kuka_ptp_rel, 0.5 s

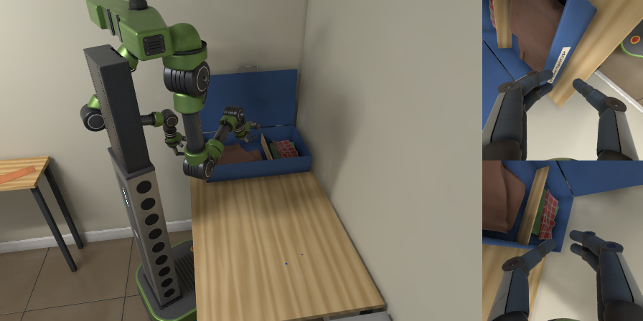R joints -33 -4 111 -7 -88 19, 523 4 1054, 84 21 -49, 48 11 87, 22, tips 0 -20 145, 12 19 147, -12 19 147. L joints -3 -49 128 0 -82 3, 227 215 942, 61 0 -79, -79 1 -61, 30, tips 0 24 145, 12 -23 146, -12 -23 147. Torso joints 797. Base. Camera -363 -1208 1963, 44 68 -59, 83 -56 -1

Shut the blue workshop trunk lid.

R: PTP_REL {A1 0.10, A2 -0.64, A3 0.84, A4 0.06, A5 0.04, A6 -0.08}
R: GRIP(22.1)
L: PTP_REL {A1 -2.17, A2 -0.54, A3 0.30, A4 -0.03, A5 0.40, A6 2.17}
L: GRIP(29.8)
SET_base({forward -1.9, left -2.4, turn_left 0.27})
